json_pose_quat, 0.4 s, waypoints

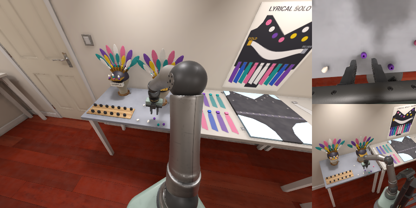R 501 -127 69, 1 0 -100, -59 -81 0, 32. Base. Head -27 40. Camera 9 111 612, 68 -35 -64, -45 -89 0
{"arm": {"position": [0.501, -0.127, 0.069], "rotation": [0.001, 0.950, -0.312, 0.004], "gripper": 0.032}, "base": [0.000, 0.000, 0.000], "head": [-0.472, 0.697]}

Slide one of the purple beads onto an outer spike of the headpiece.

{"arm": {"position": [0.501, -0.127, 0.014], "rotation": [-0.003, 0.950, -0.313, 0.001]}}
